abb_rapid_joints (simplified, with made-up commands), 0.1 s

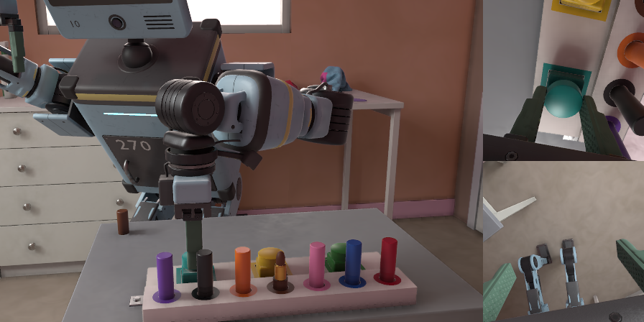R joints 163 35 -79 96 -57 115 -108, 455 -166 303, 0 0 -100, 0 -100 0, 110. L joints 131 42 -81 77 -92 99 -35, 638 298 54, 0 0 -100, 94 34 0, 37. Torso joints 190. Base. Camera 1221 516 346, -94 -24 -25, -25 97 -1
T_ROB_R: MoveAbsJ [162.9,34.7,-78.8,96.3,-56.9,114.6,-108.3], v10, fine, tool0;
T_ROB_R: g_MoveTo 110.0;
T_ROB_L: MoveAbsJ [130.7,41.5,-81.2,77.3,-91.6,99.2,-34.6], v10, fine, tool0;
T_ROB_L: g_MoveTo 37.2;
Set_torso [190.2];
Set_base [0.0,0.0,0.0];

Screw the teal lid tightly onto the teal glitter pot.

T_ROB_R: MoveAbsJ [163.0,34.6,-78.8,96.1,-56.9,114.7,-108.3], v10, fine, tool0;
T_ROB_L: MoveAbsJ [131.5,41.7,-82.6,77.5,-90.6,98.5,-62.4], v60, fine, tool0;
T_ROB_L: g_MoveTo 27.5;
Set_torso [189.1];
